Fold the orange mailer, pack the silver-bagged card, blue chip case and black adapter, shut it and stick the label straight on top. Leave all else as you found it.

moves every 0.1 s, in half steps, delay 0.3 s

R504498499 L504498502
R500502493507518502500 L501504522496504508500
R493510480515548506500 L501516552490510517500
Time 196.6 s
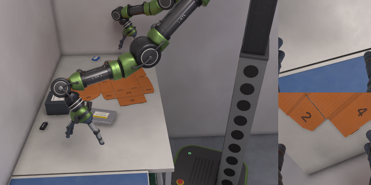C533 R481696691500600500407500536126t500425646i512574647m488574647e539610663 L440696472500600500593500464126t500575645i512426647m488426647e503618506

R491512467520576507500 L503524585485514526500
R493510458520594510500 L511522606483512535500
R501498452514600509500 L522514623484508539500
R511488444509602508500 L534504637487502542500
R522472439500600507500 L544494644492496543500
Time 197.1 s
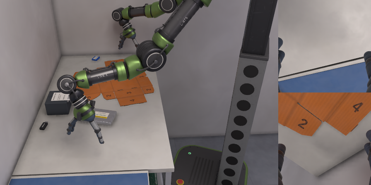C533 R479698688498600508419494558126t500425646i512574647m488574647e541614660 L440699480491599495591506460126t500575645i512426647m488426647e509625511

R530462433492598506500 L551486646498492541500
R539450429483596508500 L556480645504490539500
R547444423475596506500 L560474645507488537500
R542450436476578505500 L563470642512488533500
R531466457 L565468641517490530500
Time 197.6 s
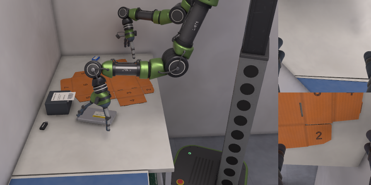C533 R481694676501599512474488596126t500425646i512574647m488574647e554628653 L446699507464593488587528459126t500575645i512426647m488426647e535640525

R515482479491522502500 L566466640521490525500
L565466638523492521500
L554472609520494513500
L536482568513496508500
L518490531
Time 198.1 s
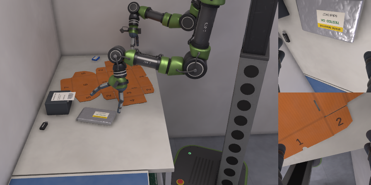C533 R487687666500600500515500599126t500425646i512574647m488574647e568636648 L458693535446584492581549469126t500575645i512426647m488426647e557645529

hold
hold
hold
hold
hold
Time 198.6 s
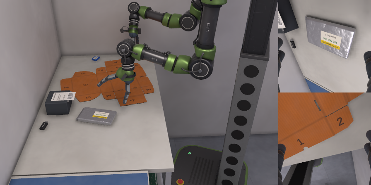C533 R487687666500600500515500599126t500425646i512574647m488574647e568636648 L463690547442581496579555475126t500575645i512426647m488426647e564645529

R503498500
L502498499
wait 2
R503498500500502500500 L510498540515476504500
L517498580529450506500
L525496614541428505500
R503500500 L529496626546418498500
L532494631548412491500
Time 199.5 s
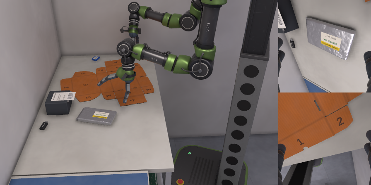C533 R487687666500600500515500599126t500425646i512574647m488574647e568636648 L464690549442581496580557481126t500575645i512426647m488426647e564645529

L533492632550408483500
L533492632551404475500
L533490632549402466500
L534488629548400457500
L533486625545402449500
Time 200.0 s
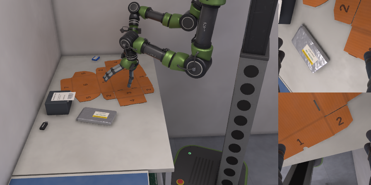C533 R487687667500600500516500599126t500425646i512574647m488574647e569636648 L469689574449585488574551544126t500575645i512426647m488426647e560645531

L531486619541404445500
L528486609537412443500
L522488576528438457500
L514492542515464474500
hold
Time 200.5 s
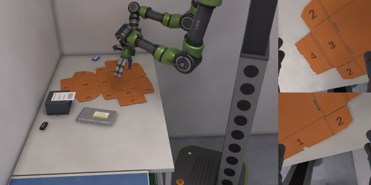C533 R487687667500600500516500599126t500425646i512574647m488574647e569636648 L476688598484598492535513593126t500575645i512426647m488426647e551644538

hold
hold
hold
R502498499 B500499501
B501493508
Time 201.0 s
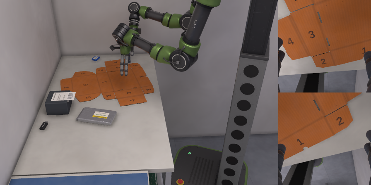C533 R488687667500600500516500599126t500425646i512574647m488574647e569637648 L478687606501600499515500599126t500575645i512426647m488426647e546643541

B503482521
B505468536
B508456548
L503498510 B510448557
B511443563
B511442565
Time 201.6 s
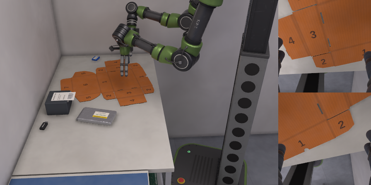C533 R483686665500600500510499599126t500425646i512574647m488574647e566637653 L477687604501600500510500600126t500575645i512426647m488426647e550642545

B511444563
B510450557
B508459547
B505470535
L504498495501500502500 B503482521
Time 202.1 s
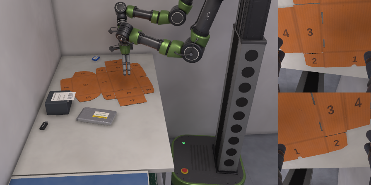C533 R469687668500600500487500599126t500425646i512574647m488574647e552636672 L477687607501600499487501599126t500575645i512426647m488426647e561642563

hold
hold
hold
hold
hold
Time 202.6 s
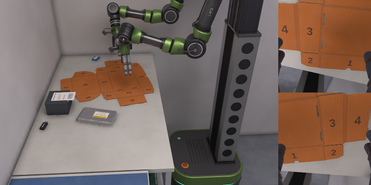C533 R461687666501600500476500597126t500425646i512574647m488574647e544637680 L476687607500600500476500597126t500575645i512426647m488426647e565643572

hold
R502502503 L502502503
R503512500e497512500 L503512500e497512500
R503528498e497530500 L503528498e497530500
R503548498e497546500 L503548498e497546500
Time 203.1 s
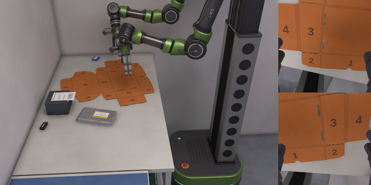C533 R462687665500600500476500597126t500425646i512574647m488574647e544637679 L476687606500600500476500597126t500575645i512426647m488426647e565643572

R502562499e497554500 L502562499e497554500
R502566499e497556500 L502566499e497556500
R502562499e497556500 L502562499e497556500
R503558500e497556500 L502558499e497556500
R503552500e497556500 L502552499e497556500
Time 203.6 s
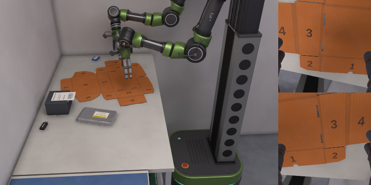C533 R462693665500600500476500597126t500425646i512574647m488574647e544642680 L476693606500600500476500597126t500575645i512426647m488426647e565648572

R503540500e496556501 L502542499e496556501
R502524499
hold
hold
hold
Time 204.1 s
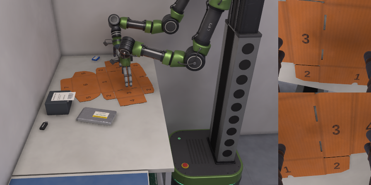C533 R462705665500600500476500597126t500425646i512574647m488574647e544654680 L476705606500600500476500597126t500575645i512426647m488426647e565660572

R503504498 L504506499
R499530488500498500500 L503534490500498500500
R496560481501496502500 L502562483
R496572481 L502574483
R499568488 L503570490
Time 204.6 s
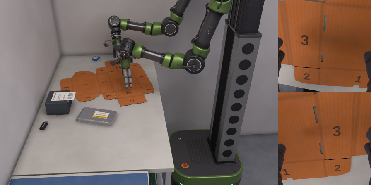C533 R462707665500600500476500597126t500425646i512574647m488574647e544656680 L476707606500600500476500597126t500575645i512426647m488426647e565662572

R501550494 L504552495
R502536499 L503536498
L504520499
R504512499 L503514498
R514512492500506500500 L504514489500504500500
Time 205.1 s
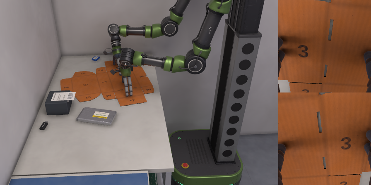C533 R461719663500600501475499597126t500425646i512574647m488574647e543656679 L476719604500600500475500597126t500575645i512426647m488426647e566663572

R528512484499510498500 L506512478500510500500
R544512475499516498500 L509512468500516500500
R556510468500520497500 L512512459502520499500t500498501i500501501m500501501
R563510464502522499500i500498501 L514512455502522499500
R564510462502524499500i500497501m500497501 L513512453502524499500t500497502
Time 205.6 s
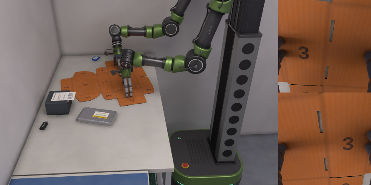C533 R462719662499600499477500597126t500425646i512575646m488576646e544656679 L476719602500600499477500597126t500577645i512426646m488425646e566662571

R563510464502524499500m500496502 L511512454502524499500t500496501
R558510464500522497500i500496502 L512512459502522499500t500496502i500501500m500501500
R544510475m500496502 L510512470502516499500t500496502
R528506484m500495502 L507508482t500495502
R512486493i500496502 L504488492
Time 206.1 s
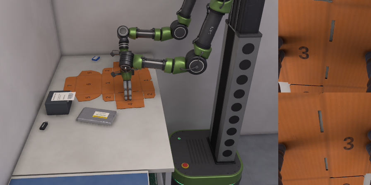C533 R473719655499600500492500600126t500425645i512576646m488576646e557661677 L478719595500600499492501600126t500577645i512426647m488426647e566662570

R504460499502500499500i500495502 L503462498502500499500
R500430503m500495501 L502432499t500495502
R500410503i500499500m500499500 L503410500t500499500
R502426503i500502499m500502499 L504426502t500502499
R503456500m500503499 Lt500503499i500499500
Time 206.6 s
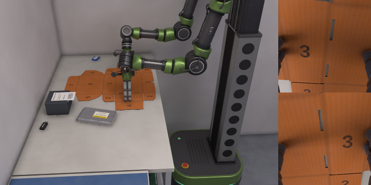C533 R476717653500600500496500600126t500425645i512572648m488572647e562663677 L479717592500600500497500600126t500573646i512426647m488426647e566663569

Rm500503499 L503482500
hold
Li500501500
Li500501500
hold
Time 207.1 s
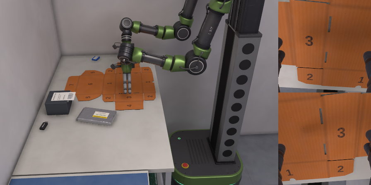C533 R476706653500600500496500600126t500425645i512573647m488573647e561662677 L479706592500600500496500600126t500575646i512425647m488426647e565662569

hold
hold
R503498498
hold
hold
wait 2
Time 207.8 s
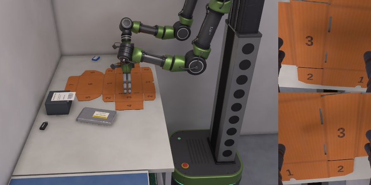C533 R476706653500600501496499600126t500425645i512573647m488574646e561662677 L479706592500600500496500600126t500575646i512426647m488426647e565662569

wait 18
R466502525493498498500t500509500i500492500m500491500 L471502474507500500500t500492500i500508500m500508500
R431506548485498496500t500512500i500489500m500488500 L437504449513500498500t500488500i500512500m500512500
R401508568478498494500t500511500i500490500m500488500 L411506427520500497500t500489500i500511500m500511500
R390510577475498496500t500511499i500490499m500489499 L400508419523500498500t500490499i500510499m500511499
R391506578473500500500t500511500i500490500m500489500 L399506418525500504500t500490500i500511500m500511500
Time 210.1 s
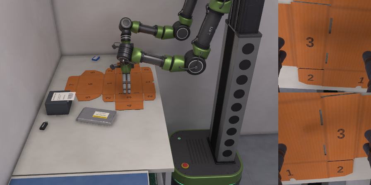C533 R474706654500600499496501600122t500430646i512569647m488569647e560662677 L477706591500600502496498600122t500570646i512431647m488431647e564662569

R402504575475502503500t500511500i500490500m500488500 L408504419525498507500t500489500i500511500m500511500
R432500556481502504500t500512500i500489500m500488499 L436500440t500489500i500512500m500512500
R464498532t500512497i500489499m500488495 L465498463511498504500t500489498i500512496m500512496
Rt500511493i500489495m500488490 Lt500489494i500511492m500512492
Rt500513486i500488489m500487486 Lt500488488i500513485m500513485
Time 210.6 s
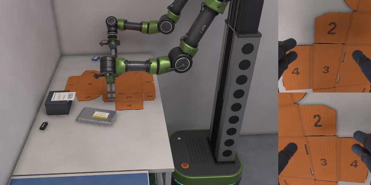C533 R453708668502598482495518598087t500447646i512553647m488550647e539654684 L457708576500598518496482598088t500553646i512449647m488449647e546655562

Rt500512487i500488485m500489489 Lt500488486i500512488m500511488
Rt500511491i500490489m500489494 Lt500489489i500511492m500510492
Rt500510496i500490494m500490498 Lt500489494i500510497m500510497
Rt500509498i500490498m500489499 Lt500490498i500510499m500510499
Rt500506499i500488499m500494499 Lt500488500i500506500m500505500
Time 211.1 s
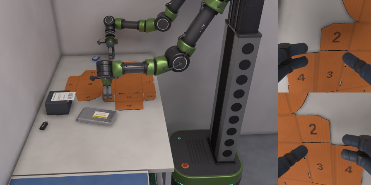C533 R450708671501598479495521598047t500467632i512533634m488530632e534651686 L454708573499598521496479598048t500534633i512469632m488469632e541653559

Rt500505500i500494500m500494500 Lt500495500i500505500m500505500
Rt500505500i500495500 Lt500495500i500505500m500505500
Rt500501500i500499500m500499500 Lt500497498i500504499m500504499
R501508502t500504498i500496498m500497498 L501508502t500498500i500502500m500503500
R500544503t500501500i500499500m500499500 L498544501t500495498i500503499m500503499
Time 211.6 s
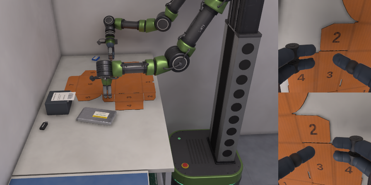C533 R450708671501598479495521598024t500478629i512520631m488519631e534651686 L454708573499598521496479598024t500521630i512480631m488479631e541653559

R500578503500502500500t500504498i500497499m500497499 L496578501499500498500t500500501i500501500m500501500
R500590500t500507497i500495498m500495498 L497590502
R501576494t500500501i500500501m500501500 L499576506i500499500
R502546486t500498502i500501501m500502501 L501548514
R503522478 L501522522
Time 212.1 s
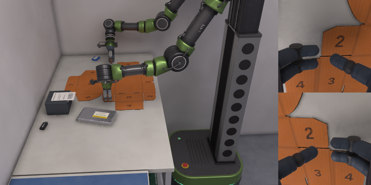C533 R450715671501598479496521598016t500482628i512516630m488516630e533650687 L454715573499598521496479598016t500517629i512484630m488484630e540652559

R505508476 L502506523
R505502479i500501501 L504502522m500499501
R505494486m500501501 L504494515i500499501
R503484490i500502501 L502484509
R503472490500500500500 L502472509i500500501m500500501
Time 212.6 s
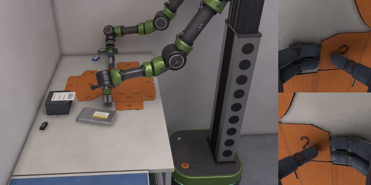C533 R450723668501598479496521598017t500482629i512516630m488516630e531649686 L453723576499598520496480598017t500518630i512483630m488484630e538650560

R503460488 L501460512
R504450482506500501500i500498499 L502452519494502502500i500502500
R505448474513500500500i500497499m500497499 L503448528487502500500i500503499m500503499
R505448464523500501500i500496498m500496498 L503448538477500499500i500505499m500504498
R505452454530500500500i500495498m500494498 L503452548472500499500i500506498m500506498
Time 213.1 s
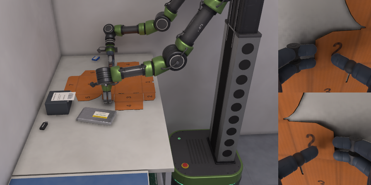C533 R450719667501598480496520598021t500482629i512520632m488520632e533650685 L453719577499598520495480598021t500518630i512480632m488480632e539651561

R505460444537500500500i500494498 L502460556464500499500i500507497m500507497
R505470436536500501500i500493498m500493498 L500470564463500497500i500508497m500508497
R506484434i500493498m500493498 L501484569476500498500i500508498
R506496434503500500500m500493499 L501496569497500500500i500507499m500507499
R506508434473500497500i500495500 L502508566527500500500
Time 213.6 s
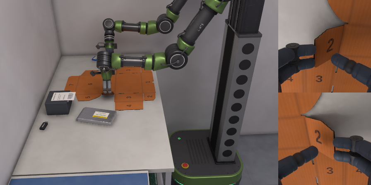C533 R450709660500600498496502600021t500482629i512520631m488520631e536652680 L453709584499600502496498600021t500518630i512480631m488480631e540653566

R505518436452500496500i500498502 L502520563549500499500i500502502
R507530435445500496500i500502504m500501504 L502530566554500499500i500498504m500498504
R506540434453500497500i500506506m500505506 L502540566548500501500i500494507m500494507
R504546435467500499500i500506504m500506505 L499546566i500493506m500494505
R505546444m500505503 L502546556i500495503m500496501
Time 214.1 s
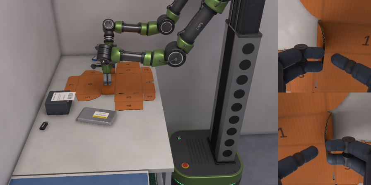C533 R451707647500599490496510599010t500482629i512509625m488509625e536652675 L452707597499600510496490599009t500518630i512492625m488492625e539652570

R508552464497500502500m500504502 L505552536503500500500i500496502
R507552482506500501500i500501500m500503502 L505552516496500501500i500497501
R502540496m500503501 L504542505i500498500m500499500
R500518500 L502518499
R500472500m500502500 L502472499
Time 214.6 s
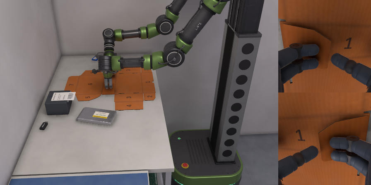C533 R451717636501596474496526596017t500482629i512516631m488517632e535652675 L452717608499597526496474597018t500518630i512483632m488484631e539652571

R500428503i500501500 L500430497i500498501
R500388510 L500388490
R511374529501504502500 L513374473
R544400569503520508500m500499499 L545398437i500501499
R577434610507538512500 L579434399497500500500
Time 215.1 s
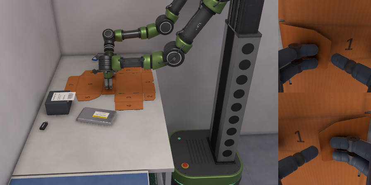C533 R451714636501597476496524597018t500482629i512517631m488519632e535651674 L452714608499597524496476597019t500518630i512482632m488483631e539652571

R599466643509554518500m500498499 L607468369
R605486661510560520500 L616488351496500498500
R593512672511564522500 L609514342
R573538680511564522500 L596540337496500498500
R552562681511564522500 L579566334
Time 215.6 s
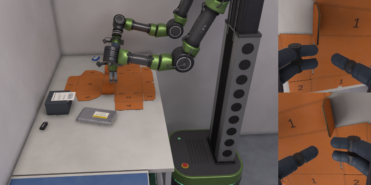C533 R461699654489597480514522597018t500482629i512517631m488518631e551659679 L463699592498597523496477597018t500518630i512482631m488483631e549657567

R536572673511562522500 L566578344496502498500
R524558627509546516500 L547564385
R516536575 L528538434
hold
hold
